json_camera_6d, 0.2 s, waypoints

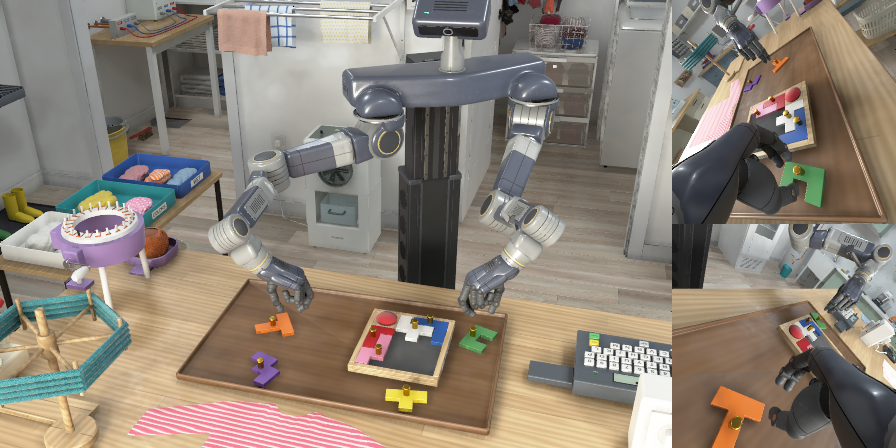R -104 185 1643, 4 88 48, 99 -9 8, 28, tips 15 25 124, 24 68 126, 7 68 125, -10 40 66, -22 39 60. L 322 188 1610, 3 89 46, 100 -6 5, 28, tips 15 -25 125, 23 -68 125, 6 -68 125, -10 -40 66, -21 -39 59. Base. Camera 999, -3 -89 -46
{"right": {"position": [-0.104, 0.185, 1.643], "rotation": [-0.116, -0.471, 0.874, 0.992, -0.090, 0.083], "gripper": 0.028, "thumb": [0.015, 0.025, 0.124], "index": [0.024, 0.068, 0.126], "middle": [0.007, 0.068, 0.125], "ring": [-0.010, 0.040, 0.066], "little": [-0.022, 0.039, 0.060]}, "left": {"position": [0.322, 0.188, 1.610], "rotation": [-0.074, -0.458, 0.886, 0.997, -0.064, 0.050], "gripper": 0.028, "thumb": [0.015, -0.025, 0.125], "index": [0.023, -0.068, 0.125], "middle": [0.006, -0.068, 0.125], "ring": [-0.010, -0.040, 0.066], "little": [-0.021, -0.039, 0.059]}, "base": [0.000, 0.000, 0.000]}

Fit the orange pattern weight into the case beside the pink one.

{"right": {"position": [-0.136, 0.186, 1.663], "rotation": [-0.110, -0.475, 0.873, 0.993, -0.084, 0.079], "gripper": 0.028, "thumb": [0.015, 0.026, 0.124], "index": [0.024, 0.068, 0.126], "middle": [0.007, 0.068, 0.125], "ring": [-0.010, 0.040, 0.066], "little": [-0.021, 0.039, 0.060]}, "left": {"position": [0.310, 0.197, 1.611], "rotation": [0.066, -0.457, 0.887, 0.997, 0.005, -0.071], "gripper": 0.029, "thumb": [0.015, -0.025, 0.125], "index": [0.023, -0.069, 0.125], "middle": [0.006, -0.068, 0.125], "ring": [-0.010, -0.040, 0.066], "little": [-0.021, -0.039, 0.059]}, "base": [0.000, 0.000, 0.000]}
